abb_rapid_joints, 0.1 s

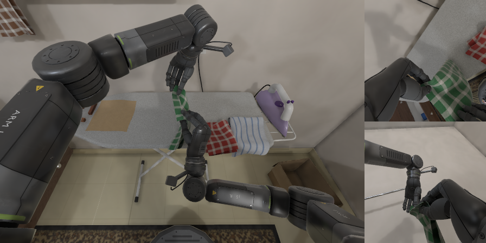R joints 32 23 -82 106 -90 -84 146, 429 -7 1109, 89 44 14, 18 -61 77, 0, tips 16 39 125, 21 52 126, 3 48 126, -13 47 122, -27 49 109. L joints 97 0 -89 57 74 -101 49, 534 11 1123, -40 31 -86, -91 -8 40, 0, tips 15 -39 124, 22 -52 126, 4 -54 125, -12 -47 122, -28 -51 109. Torso joints 390. Base. Head 0 49. Camera 71 -1 1484, 66 0 -75, 0 -100 0
T_ROB_R: MoveAbsJ [32.3,23.0,-81.8,106.5,-90.2,-83.5,145.7], vmax, fine, tool0;
T_ROB_R: g_MoveTo 0.0;
T_ROB_R: Set_thumb [15.5,39.1,125.5];
T_ROB_R: Set_index [21.4,51.6,126.0];
T_ROB_R: Set_middle [2.9,47.8,126.4];
T_ROB_R: Set_ring [-12.8,46.6,121.8];
T_ROB_R: Set_little [-27.2,48.7,109.4];
T_ROB_L: MoveAbsJ [96.5,-0.4,-88.8,56.7,73.7,-101.3,49.2], vmax, fine, tool0;
T_ROB_L: g_MoveTo 0.0;
T_ROB_L: Set_thumb [14.9,-39.0,124.0];
T_ROB_L: Set_index [21.8,-52.4,126.0];
T_ROB_L: Set_middle [3.7,-53.7,125.4];
T_ROB_L: Set_ring [-12.3,-46.6,121.6];
T_ROB_L: Set_little [-27.8,-51.2,108.8];
Set_torso [389.9];
Set_base [0.0,0.0,0.0];
Set_head [0.0,48.6];

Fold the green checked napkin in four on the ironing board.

T_ROB_R: MoveAbsJ [33.2,19.3,-81.0,106.1,-89.5,-83.1,142.7], vmax, fine, tool0;
T_ROB_R: Set_thumb [17.0,58.0,118.8];
T_ROB_R: Set_index [20.1,41.4,122.3];
T_ROB_R: Set_middle [4.1,42.6,123.5];
T_ROB_R: Set_ring [-12.8,47.3,121.7];
T_ROB_R: Set_little [-27.2,49.4,109.4];
T_ROB_L: MoveAbsJ [98.2,2.4,-89.0,58.8,74.2,-103.1,47.8], vmax, fine, tool0;
T_ROB_L: g_MoveTo 0.1;
T_ROB_L: Set_thumb [16.0,-45.0,121.7];
T_ROB_L: Set_index [20.1,-46.2,123.8];
T_ROB_L: Set_middle [4.3,-51.5,124.2];
T_ROB_L: Set_ring [-12.3,-47.0,121.6];
T_ROB_L: Set_little [-27.8,-51.9,109.5];
Set_base [0.0,-0.1,0.0];
Set_head [0.0,48.5];
